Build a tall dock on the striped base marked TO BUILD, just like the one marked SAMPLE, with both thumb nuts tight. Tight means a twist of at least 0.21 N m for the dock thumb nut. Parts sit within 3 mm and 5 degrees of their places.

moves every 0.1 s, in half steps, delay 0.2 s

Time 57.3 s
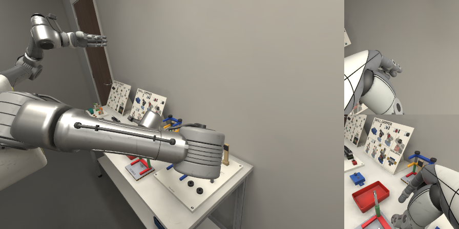C525 R452620438454587519536498593014t515530634i517572636m507547580r489544571e506561327 L409499487599511511512488401104t509510633i525388635m506387635r489387631e297527495

Rt495467500i505532500m499539550
Rt495470497i507524498m498559540
Ri505515497m501546517
Ri504506498m502527502
Rm502512499
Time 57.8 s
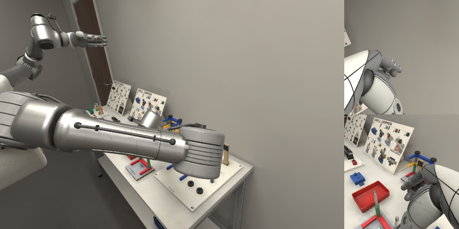C525 R452620438454587519536498593090t509494634i522607636m505594635r489544571e506561327 L409499487599511511512488401104t509510633i525388635m507387635r489387631e297527495

hold
R507500501t501504500i501501499m500493500
R519506506500504497500t501508501i501498499m500488500
R537514512498508493500t502510501i501495499m500487501
R558520520495512490500t502510500i500494498m500490500
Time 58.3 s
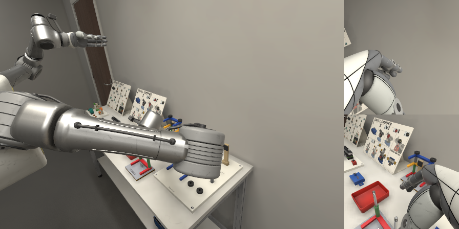C525 R454621439454587519536498593098t509493633i525606637m507607635r489544571e506561327 L409499487599511511512488401104t509510633i525388635m506387635r489387631e297527495

R574526526494514489500t502510500i500493499m500490500
R585530531494516486500t502510500i500492500m500490500e501498528
R591532533492518485500t502510500i500491500m500489500e500500535
R592532535492518485500t502511500i500490500m500489500e499504537
R592532535492518485500t502510500i500489500m500489500e498506541
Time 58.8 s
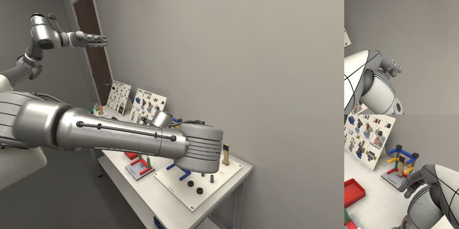C525 R472628446465592520546499589067t512509634i525595635m507589635r489544571e506560330 L409499487599511511512488401104t509510633i525388635m506387635r489387631e297527495

R594532533492518485500t502510500i500489500m500489500
R594532533492518485500t501509500i500489500m500495500
R594534533489520485500t501509500i500490500m500496500
R592532535489520485500t500502500i500498500m500497500
R594532536491518486500t500498500i500499500m500499500e486510566
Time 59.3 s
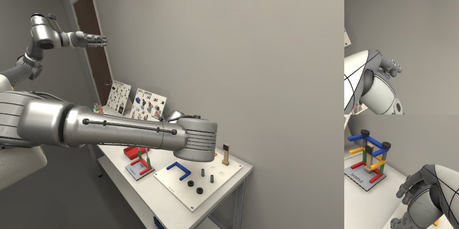C525 R498637455479596516560500580036t514524634i525578635m507575635r489544571e505562340 L409499487599511511512488401104t509510633i525388635m507387635r489387631e297527495

R594532536491518486500t500501500i500498500
R594532536488518486500i500498500m500499500
R588532534488518486500t501511498i500496499m500495498r500500498
R582532531489518488500t500501500i500499500m500499500r500500501
R563534522492514490500t500503500i500498500m500499500r500500501
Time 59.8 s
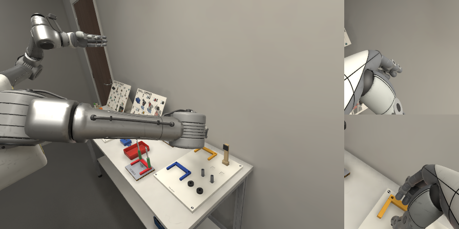C525 R524647465491599508572501570030t515527634i525574635m507572635r489544571e502564357 L409499487599511511512488401104t509510633i525388635m507387635r489387631e297527495

R535536512495508493500t499497501i500500501m500503501
R513528504
R501516499
hold
R496500499
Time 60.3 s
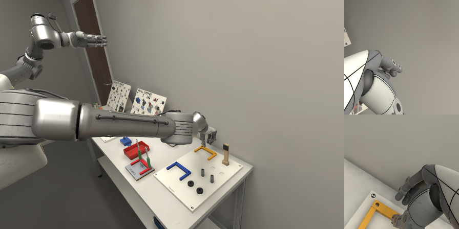C525 R536655469496600504577501563027t515529634i525572636m507572635r489544571e494570371 L409499487599511511512488401104t509510633i525388635m506387635r489387631e297527495

hold
hold
hold
R497506497
R497514497
R497524497
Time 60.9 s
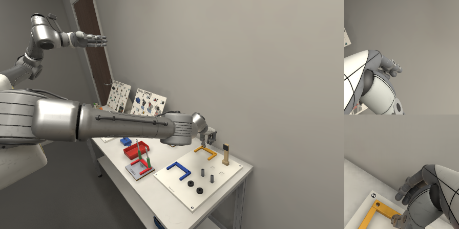C525 R535656469497600504577500563027t515529634i525572636m507573635r489544571e494571371 L409499487599511511512488401104t509510633i525388635m507387635r489387631e297527495

R500530497e481518521
R497530497e481518521
R499520499e482516516
R498512496e485512514
R497504497
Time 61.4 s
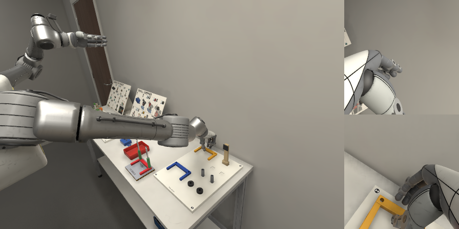C525 R535663470496600504577500563027t515529634i525572636m507573635r489544571e491575374 L409499487599511511512488401104t509510633i525388635m506387635r489387631e297527495

hold
R498502496
hold
hold
Rt500502500i500497499m500499500
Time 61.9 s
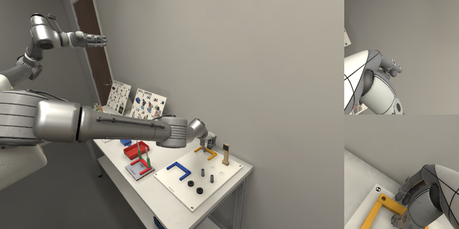C525 R535664470497600504577500563027t515529634i525572636m507572635r489544571e490576375 L409499487599511511512488401104t509510633i525388635m507387635r489387631e297527495

Rt501505500i500494499m500496500
Ri500494500
Rt501505500m500496500
Rt501505500i500496500m500496500
Rt501505500i500494500m500496501
Rt501506500m500496501
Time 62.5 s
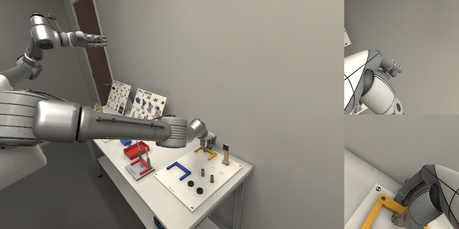C525 R535664469496600504577500563019t515532635i526566636m507568635r489544571e490576375 L409499487599511511512488401104t509510633i525388635m506387635r489387631e297527495

R500502497t500502499i500500499m500495500
R498500496i500501499m500497500
R498498496t502518495i498490497m500494497r500500499
R497486494t504533488i497483495m499488494r500500497
R493472496t505542480i496478491m499482490
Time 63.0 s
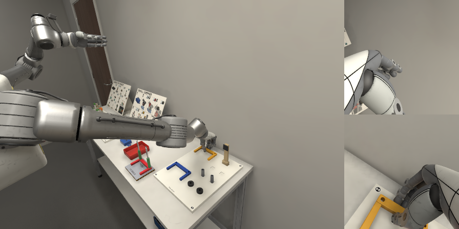C525 R535664470497600504577500563016t515532635i526564635m507563636r489544571e490576375 L409499487599511511512488401104t509510633i525388635m507387635r489387631e297527495

R480456495t505540481r500500497
R461450489t505540481r500500497
R435452485t505540481m495481490r500500497
R414458482t506540481i493481492r500500497e521480468
R406462482t506540481r500501497e516484477
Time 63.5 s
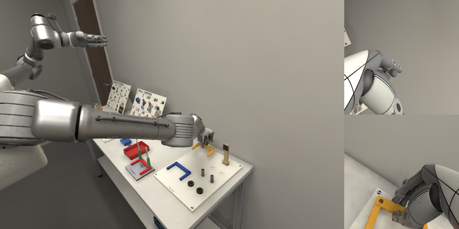C525 R530655468497600504578500563011t516535635i529561635m511564635r489544567e495572369 L409499487599511511512488401104t509510633i525388635m506387635r489387631e297527495

R404462481t506540481r500501497e512486481
R404462481t506540481i494480491r500501497e509488487
R404462481t507540481e507490493
R404464481t507540480m494481489r500501498e503494500
R403462482t507541480i491482492m494480489e500494506
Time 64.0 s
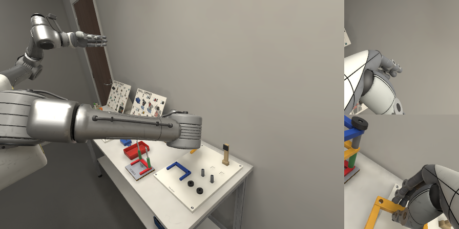C525 R506646464497600505578499563011t516535635i530560635m511564635r489545562e499567360 L409499487599511511512488401104t509510633i525388635m507387635r489387631e296527495

R403462482e498496511
R404462481t508541480i492481491m500482490r500501500e495498517
R403462480t508541480i495478490m502484491e494500519
R401464481e490502526
R403464482t507540481e488504532
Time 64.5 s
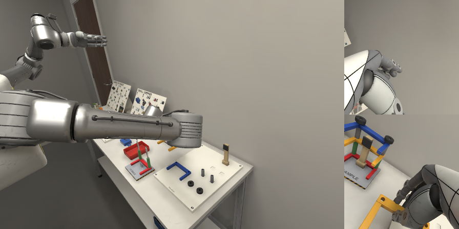C525 R481636459497600505578499563012t516535635i524563636m504562634r489546560e500566360 L409499487599511511512488401104t509510633i525388635m507387635r489387631e297527495

R404464481t507540481m500484492e485506538
R403464480t507540481e482506541
R404464481t506540481e477508547
R410466483t506540481e476508548
R420474484t506540481i499476489e474514544
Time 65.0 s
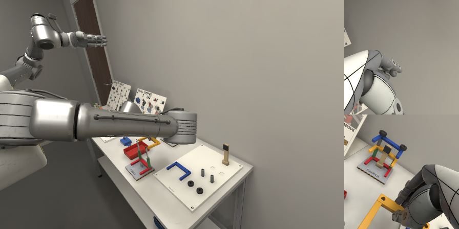C525 R456626454497600505578499563012t516535635i522563636m506562635r489547561e497567367 L409499487599511511512488401104t509510633i525388635m507387635r489387631e297527495

R446498489t506540481e479516529
R471520493t506540481e485518514
R491520495t505540481i496478490m499483491e493510505
R498508496t505540481
Rt505540481
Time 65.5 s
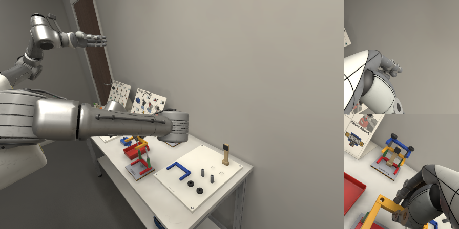C525 R442625452497600504577500563012t516535635i526562636m507563635r489547561e492571375 L409499487599510511512488401104t509510633i525388635m507387635r489387631e297527495

R500500497t506540481
Rt506540481
Rt506540481
R500498497500502500500t506540481
R500498497501506499500t506540481
R500500497503512497500t506540481
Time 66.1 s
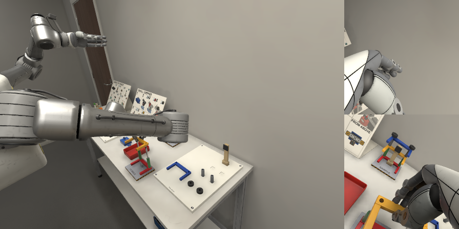C525 R442626451497600504577500563011t516535635i528561636m509564635r489547561e491572375 L409499487599511511512488401104t509510633i525388635m507387635r489387631e297527495

R500502497503514497500t506540481m497482490
R500502497501514499500t506540481
R500502497t506540481
R500504497t507540481
R500504497t507540481m495481490
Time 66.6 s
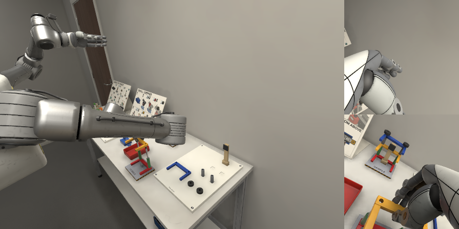C525 R442627451499600506584498555011t516535635i528561636m510564635r489547561e489574377 L409499487599511511512488401104t509510633i525388635m507387635r489387631e297527495

R500506497501500499500
R500508497
R500508497t507540481m503483491
R501512496
R500510497t507540481m503484492
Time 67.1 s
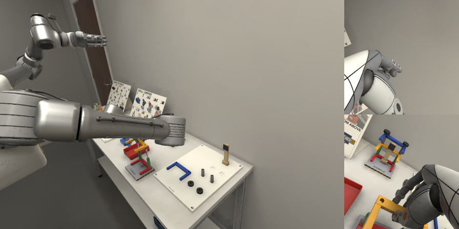C525 R442628451499600506584497555012t516534635i528561636m501563635r489547561e489575377 L409499487599510511512488401104t509510633i525388635m507387635r489387631e297527495

R500510497500502500500t507540481i493478490m500482491
R500506497t507540481
R501504499t507540481
R501502499
R500502497
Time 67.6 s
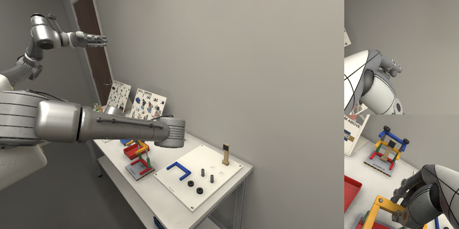C525 R442631451500600506584497554011t516534635i532560635m508563635r489547561e488577377 L409499487599511511512488401104t509510633i525388635m507387635r489387631e297527495

R496502496
R499502499
R500502500i489478489
R497502500
R494502497
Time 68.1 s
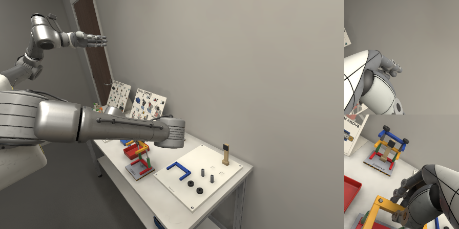C525 R442631451499600506585497553011t516534635i532560635m509563635r489547561e488577377 L409499487599511511512488401104t509510633i525388635m506387635r489387631e297527495

R499500499e502492504
R501500501
R501500499
R498504496
R498504496500500500500
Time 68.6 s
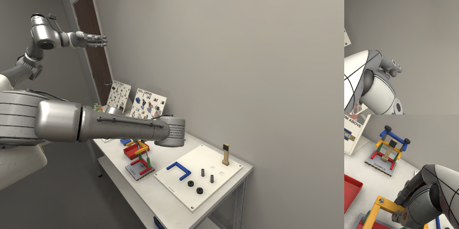C525 R442632452499600506584497554012t516534635i523561635m509563635r489547561e488577377 L409499487599511511512488401104t509510633i525388635m507387635r489387631e297527495

R500502497
hold
hold
hold
hold
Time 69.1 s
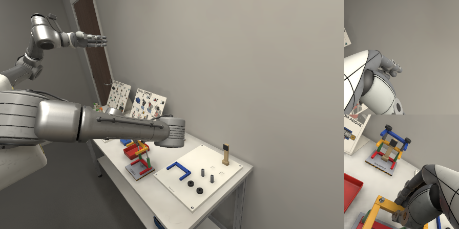C525 R442633451499600505584497555012t516534635i523561635m509563635r489547561e488577377 L409499487599511511512488401104t509510633i525388635m507387635r489387631e297527495

hold
R500498494
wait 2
R500498497
hold
R500504497
R500514497
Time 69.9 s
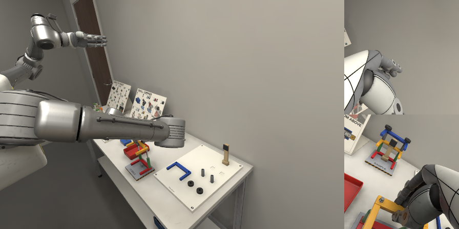C525 R442632451499600506584497555012t516534635i523561635m509563635r489547561e488577376 L409499487599511511512488401104t509510633i525388635m507387635r489387631e297527495

R498528496
R498542496
R500548497
R500546497e491518498
R498534496e493512499
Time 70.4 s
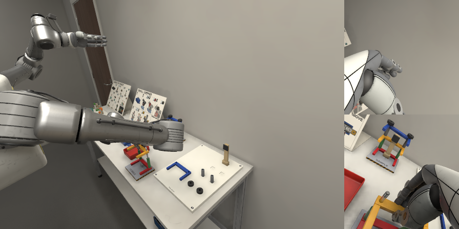C525 R442640451500600505584497554012t516534635i523561635m509563635r489547561e487580376 L409499487599511511512488401104t509510633i525388635m507387635r489387631e297527495

R498522496e494510497
R498514496e496506499
Rt507540481i498478489
Rt507540481
Rt507540481i497479490m497482491
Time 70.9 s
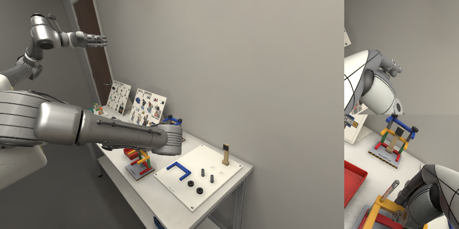C525 R442647451500600506584497554012t516534635i523561635m509563635r489547561e485583375 L409499487599511511512488401104t509510633i525388635m507387635r489387631e297527495

Rt507540482i493481492
R500498497t507540481i492483492
R500498497
Rt507539482i495478490
hold
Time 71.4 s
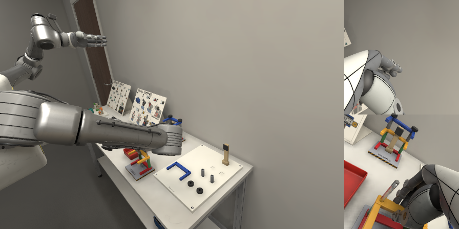C525 R442647451499600506584498554012t516535635i527562636m508563635r489547561e485583375 L409499487599511511512488401104t509510633i525388635m507387635r489387631e297527495

Ri492481492
hold
hold
Ri495478490
Rt504523492i498487495m498490495
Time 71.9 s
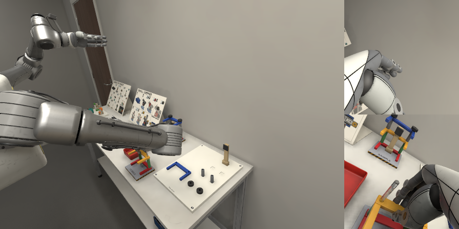C525 R442647451499600506584497554012t516535635i526562636m508563635r489547561e485583375 L409499487599511511512488401104t509510633i525388635m507387635r489387631e297527495

R498500496500502500500t500502500i501499500m500499500
Rt500499500i502500500m501500500
R498500496500500500500i501501500m501501500
Rt500500499
R500498497i500501500m500501500
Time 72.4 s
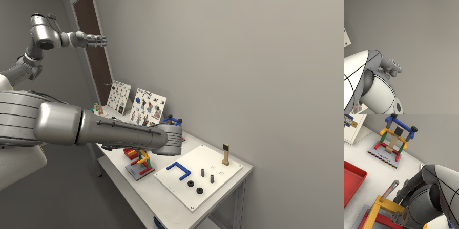C525 R442647451500600506584497554016t515532635i526563636m508565636r489547561e485584375 L409499487599511511512488401104t509510633i525388635m507387635r489387631e297527495

R499490499t499496499i500504499m500504499
R500476497t499494500i500510499m499508499r500498505
R500456497t499495500i499509499r500499506
R500430497t500499500i499505500m499503500r500499506e515466511
R499414499r500499505e516458515
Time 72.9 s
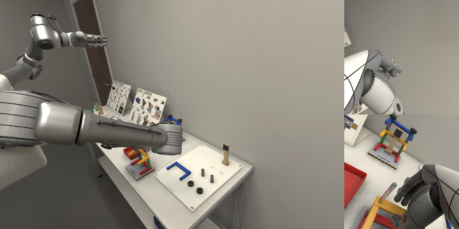C525 R442644451500600506584497554027t515528634i526570635m508572635r489545563e486583375 L409499487599511511512488401104t509510633i525388635m507387635r489387631e297527495

R500410500i500499500r500498504e515456516
R501420499r500499503e512462514
R500440497e509470511
R499462499r500500501
hold
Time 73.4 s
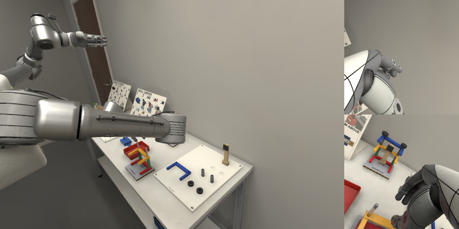C525 R442623451499600506584497554029t515528634i525573635m507573635r489544570e489574377 L409499487599510511512488401104t509510633i525388635m506387635r489387631e297527495

R500494497
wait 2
Ri500502501
Rt499493502i499510503m499491494
Rt496479502i496524502m498480479
Rt495470500i494530499m499478462
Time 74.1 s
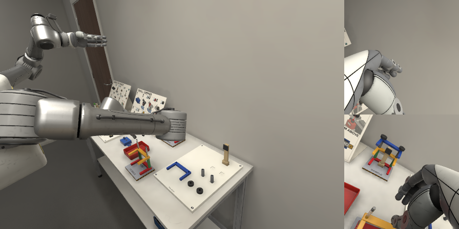C525 R442620451499600505584497554029t515528634i525574636m507572635r489544571e490571379 L409499487599511511512488401104t509510633i525388635m507387635r489387631e297527495

Rt495470497i494528496m500487459
Ri494516497m501494472
Ri497507498m501499486
Rm501499493
hold
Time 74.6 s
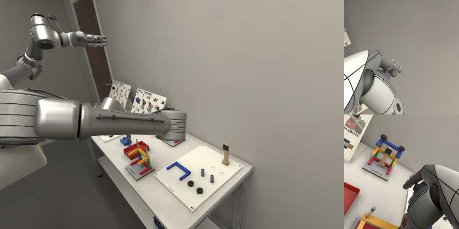C525 R442620451499600505584497554072t509491633i517612634m506548585r489544571e490571379 L409499487599511511512488401104t509510633i525388635m506387635r489387631e297527495

hold
hold
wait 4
R514502491501502501500t501503501i500496501
R532506483503504503500t501506501i500491502
R554510470507506504500t502509501i500488501
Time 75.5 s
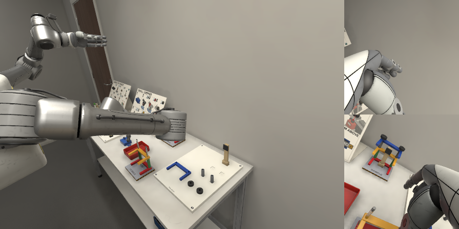C525 R442620451499600506584498554073t509490633i517612634m507547580r489544571e490571379 L409499487599511511512488401104t509510633i525388635m507387635r489387631e297527495

R570514458509508505500t502510500i500488500e540496417
R584518452512510508500t502509500i500490500e543490401
R592520448512512508500t502509500i500490500e540486393
R596520447513512506500t502509500i500490500e534486385
R596520447513512506500t502510500i500489500e525484385
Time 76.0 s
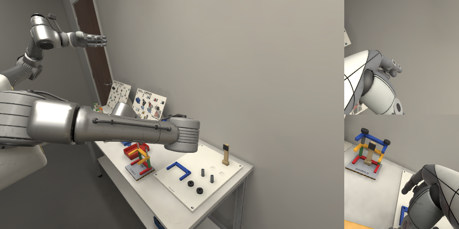C525 R459624443495599513588498548051t511504634i517595636m507547580r489544571e498571361 L409499487599511511512488401104t509510633i525388635m506387635r489387631e297527495

R596522447513512506500t502510500i500490500e520480389
R596520447513512506500t502509500i500489500e513474396
R596520447514512505500t501508500i499489500e506474403
R595520448514512505500t501507500i499495500e501476412
R594522447514512505500t501508500i500496500e497476419
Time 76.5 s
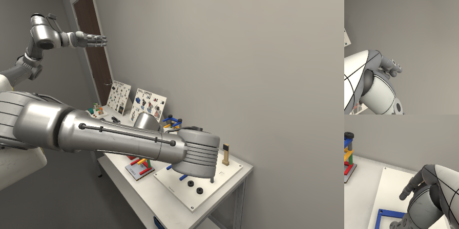C525 R485629430491596525593499538028t513519634i517577636m507547580r489544571e505565332 L409499487599511511512488401104t509510633i525388635m506387635r489387631e296527495

R594520447514512505500t500501500i501495499e495476428
R594520447514512505500t501513497i503483495m500500498r500500498e492478437
R595520448514512505500t500501500i499500500m499500500r500500501e490484442
R595522448514512502500t500501500i499504501r500500501e489490452
R591526450514512502500t500510498i500495499m500500499r500500499
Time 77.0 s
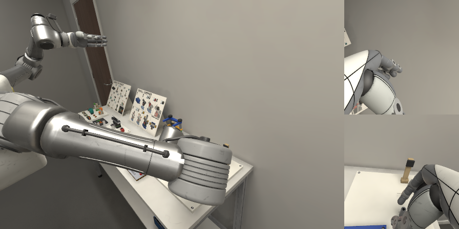C525 R510635417489592537596500528009t515530633i518563633m507547579r489544570e504558310 L409499487599511511512488401104t509510633i525388635m507387635r489387631e297527495

R574542456511512502500t500501501i499503501m500500501r500499500
R556556467509510502500t500499501m500500501r500500501
R529556483m500500501r500500501
R508546494503502500500i500503500
R499528499
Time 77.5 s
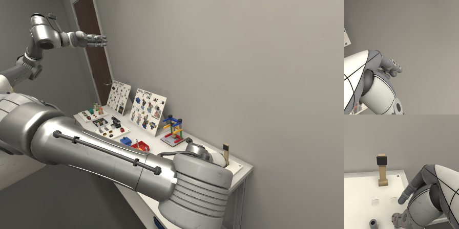C525 R531646407490588547598501519011t515531634i516570636m507547581r489543572e501560301 L409499486599511511512488401104t509510633i525388635m507387635r489387631e297527495

hold
R497500500
hold
hold
hold
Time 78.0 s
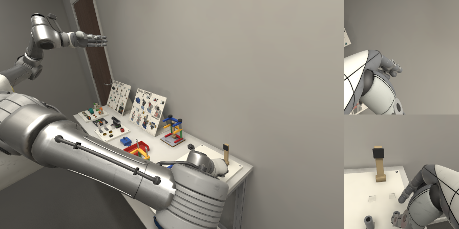C525 R531651406491588547598500519013t515530634i517571635m507547580r489543571e499566301 L409499486599511511512488401104t509510633i525388635m507387635r489387631e297527495

hold
hold
R496496502
hold
hold
R497498500
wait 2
R496506499
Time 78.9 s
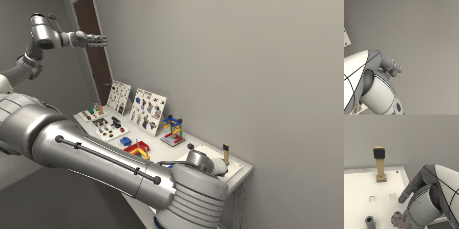C525 R531651407491588548598500519013t515530634i517571635m507547580r489543571e499566301 L409499487599511511512488401104t509510633i525388635m507387635r489387631e297527495

R496518499e498514509
R497530500e495524512
R497536500e494530513
R496534499
R497526497
R499516499
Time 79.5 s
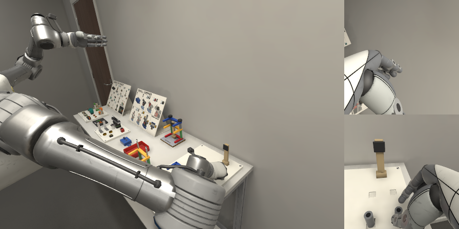C525 R531657407491588547598500519013t515530634i517571635m507547580r489543571e498570303 L409499486599511511512488401104t509510633i525388635m507387635r489387631e297527495

hold
hold
hold
R496498499t501504500i500497500
Rt501506500i500495500
hold
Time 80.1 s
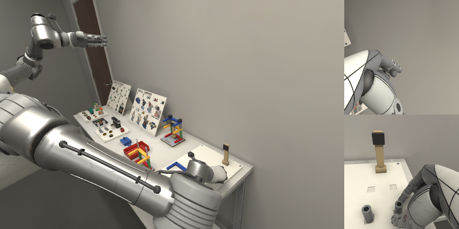C525 R531662407491588547598500519013t515530634i517571635m507547580r489543571e497574303 L409499486599511511512488401104t509510633i525388635m507387635r489387631e297527495

Rt501505500i500495500
R499498499t501504500i501495500
Rt501504500i501495500
Rt500504499i500496499
Rt501511496i501489496m500500497r500500497
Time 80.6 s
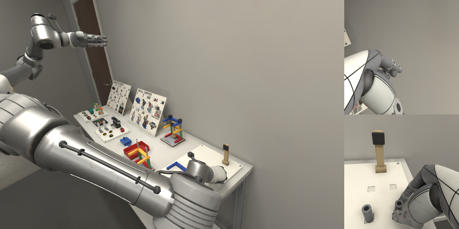C525 R531662407491588547598500519003t516537635i517565636m507547580r489543571e497574303 L409499486599511511512488401104t509510633i525388635m506387635r489387631e297527495

R497496500t502519493i503482493
R497492500t502520492i503481492m500500496r500500497
R499482499t502520493i503481493m500500497r500500497
R499468499t502520493m500500497r500500497
R492448503501498499500t502520493m500500497r500500497
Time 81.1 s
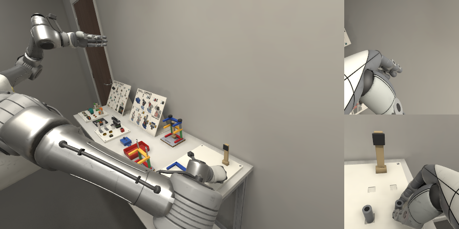C525 R531661407491587548598500519001t517538634i517563635m507547577r489543568e497573303 L409499487599511511512488401104t509510633i525388635m507387635r489387631e297527495

R479432511500494500500t502520493m500500497r500501497e517452499
R456434522500488500500t502519493i504480492m500500497r500501497e517454505
R433444536500482500500t502519493m500500497r500501497e515468513
R419458545500478500500t502519493m500500497e511484521
R413466548500476500500t502519493m500500497r500501498
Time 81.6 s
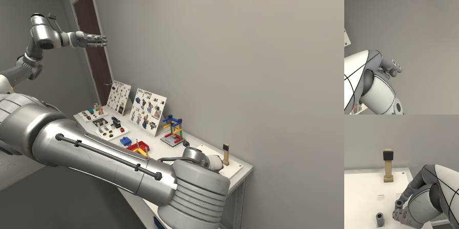C525 R524647410488587547597500524001t517539634i518564636m507548572r489544563e500564302 L409499486599511511512488401104t509510633i525388635m507387635r489387631e297527495

R409468550500474500500t502519493m500501497
R411470549499474501500t502519493r500502499
R412470547500474503500t502519493e511500539
R411470549501474501500t502519493e511500545
R411470549500474500500
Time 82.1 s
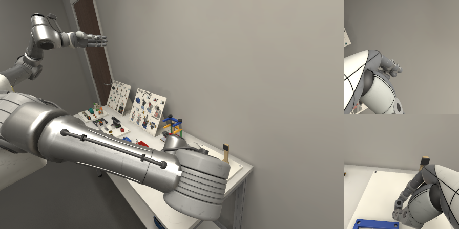C525 R501639423479588543589500545001t517539634i519564636m507549568r489546560e502563307 L409499487599511511512488401104t509510633i525388635m507387635r489387631e297527495

R411470549500476500500
R411470549500476500500
R411470549499474501500e507502561
R413468548499474501500e508496566
R413470548501476501500e505498569
